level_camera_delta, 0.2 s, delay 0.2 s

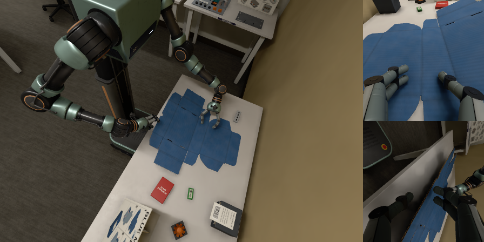R -39 874 470, 61 63 48, 49 -78 38, 40, tips 0 -29 146, 12 28 146, -12 28 146. L 304 931 522, -22 64 -74, -92 11 37, 60, tips 0 39 145, 12 -38 146, -12 -38 147. Base. Camera 1753, 12 86 49, 99 -14 0

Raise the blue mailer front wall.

R540504498501501499501t500500500i500499500m500499500 L482491503497499499498t500500501i500500500m500504500 B500500500
